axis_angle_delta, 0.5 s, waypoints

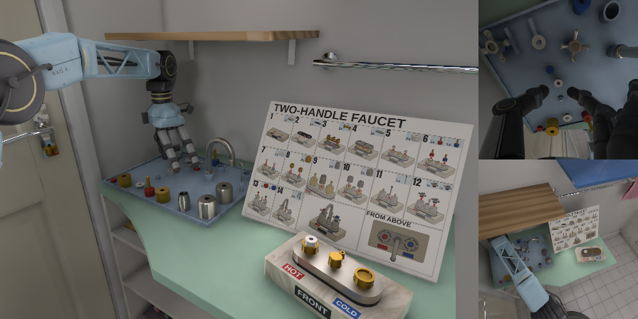R 792 309 888, 0 0 -100, -28 -96 0, 33, tips 0 -30 176, 30 124 157, 0 27 178, -30 124 157. Camera 249 -393 1250, 73 56 -40, 61 -79 -1

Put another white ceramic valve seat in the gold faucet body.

position: 0.0 -0.1 -3.9; rotation: 0.90 -0.43 0.01 0.5; thumb: 0.0 0.1 0.0; index: 0.0 0.0 0.0; middle: 0.0 0.0 0.0; ring: 0.0 0.0 0.0
